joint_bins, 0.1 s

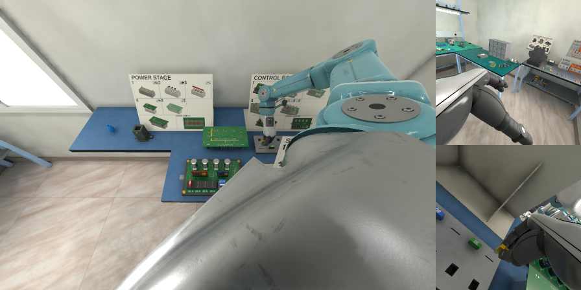R joints 70 78 -113 77 -60 76 29, 230 -504 868, -1 0 -100, -73 68 0, 2, tips 15 39 124, 21 56 126, 4 56 125. L joints 133 36 -134 141 66 -106 -148, 421 297 1184, 76 11 -64, 15 -99 0, 96, tips 15 12 123, 21 -106 124, 4 -106 125. Torso joints 405. Base. Head -44 56. Camera 90 -49 1449, 40 -38 -83, -69 -72 0

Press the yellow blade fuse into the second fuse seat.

137 135 133 144 119 138 136 0 128 128 128 128 128 128 128 128 128 128 128 128 128 128 128 128 255 128 128 128 128 128 128 128 128 128 128 128 128 128 128 128
